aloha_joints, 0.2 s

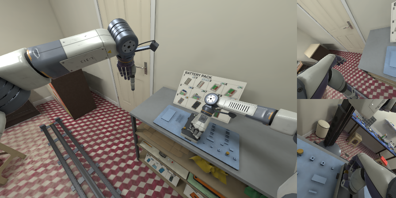R joints 81 74 -96 92 123 -87 -109, 412 -386 41, -1 0 -100, -53 85 1, 4, tips 18 33 106, 18 59 108, 6 44 74, -10 40 66, -21 40 59. L joints 111 11 -83 82 -106 91 -110, 589 -40 341, 0 0 -100, -100 0 0, 96, tips 15 12 123, 21 -106 124, 4 -106 125, -13 -107 122, -28 -104 102. Torso joints 682. Base. Camera 135 -20 560, 79 -18 -58, -23 -97 0
[1.943, 0.189, -1.454, 1.429, -1.845, 1.595, -1.921, 1.00, 0.015, 0.012, 0.123, 0.021, -0.106, 0.124, 0.004, -0.106, 0.125, -0.013, -0.107, 0.122, -0.028, -0.104, 0.102, 1.417, 1.292, -1.669, 1.604, 2.150, -1.520, -1.900, 0.04, 0.018, 0.033, 0.106, 0.018, 0.059, 0.108, 0.006, 0.044, 0.074, -0.010, 0.040, 0.066, -0.021, 0.040, 0.059, 0.682, 0.000, 0.000, 0.000]

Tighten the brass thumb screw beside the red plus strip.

[1.944, 0.189, -1.454, 1.429, -1.845, 1.595, -1.921, 1.00, 0.015, 0.012, 0.123, 0.021, -0.106, 0.124, 0.004, -0.106, 0.125, -0.013, -0.107, 0.122, -0.028, -0.104, 0.102, 1.415, 1.300, -1.668, 1.609, 2.154, -1.507, -1.882, 0.00, 0.019, 0.038, 0.104, 0.019, 0.053, 0.104, 0.006, 0.044, 0.071, -0.010, 0.040, 0.063, -0.021, 0.040, 0.056, 0.682, 0.000, 0.000, 0.000]
